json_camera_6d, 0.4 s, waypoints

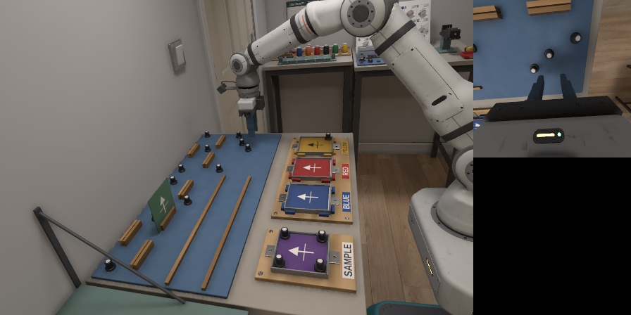R 54 -89 1063, 13 86 49, 26 -51 82, 32. Base. Camera 506, -13 -86 -48
{"arm": {"position": [0.054, -0.089, 1.063], "rotation": [-0.957, -0.016, 0.291, 0.258, -0.508, 0.822], "gripper": 0.032}, "base": [0.000, 0.000, 0.000]}

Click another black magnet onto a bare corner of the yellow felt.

{"arm": {"position": [0.015, -0.085, 1.075], "rotation": [-0.957, -0.021, 0.288, 0.258, -0.508, 0.822], "gripper": 0.032}, "base": [0.000, 0.000, 0.000]}
